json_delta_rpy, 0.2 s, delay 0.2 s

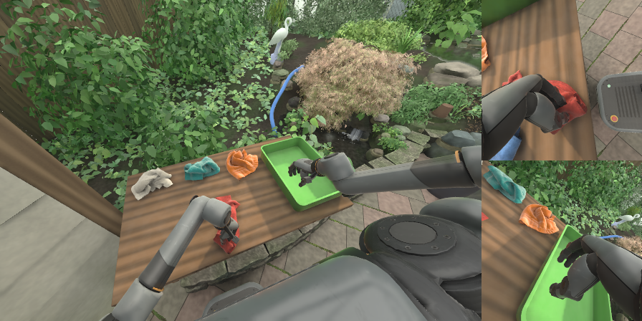R 440 -399 174, 0 0 -100, 100 0 0, 45, tips 16 16 124, 26 77 125, 6 78 125, -15 78 121. L 341 -33 39, -27 44 -86, -45 73 52, 4, tips 17 -38 122, 24 -57 124, 6 -59 123, -13 -55 121. Base. Camera 125 -26 745, 64 -23 -73, -33 -94 0

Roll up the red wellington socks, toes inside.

{"left": {"position": {"x": 3.8, "y": -4.4, "z": 0.0}, "rotation": {"roll": 5.0, "pitch": 3.1, "yaw": 1.0}, "grip": 0.00}}
